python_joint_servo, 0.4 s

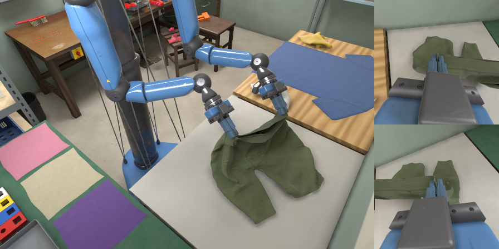R joints -39 -2 101 -47 -67 61, 525 -49 365, 80 -22 -56, -27 -96 -1, 7. L joints 5 5 94 33 -52 -41, 628 173 365, 74 -36 -57, -44 -90 0, 6. Torso joints 831. Base. Camera 769 -619 1047, -44 54 -72, 80 60 -3
right.servo_j([-0.679, -0.036, 1.757, -0.817, -1.167, 1.072])
right.gripper.move(0.007)
left.servo_j([0.096, 0.079, 1.633, 0.569, -0.911, -0.711])
left.gripper.move(0.006)
torso.move(0.831)
base.move(0.000, 0.000, 0.000)

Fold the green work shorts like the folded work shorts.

right.servo_j([-0.771, -0.087, 1.697, -0.804, -1.154, 1.166])
right.gripper.move(0.006)
left.servo_j([0.151, -0.005, 1.620, 0.592, -0.911, -0.799])
left.gripper.move(0.000)
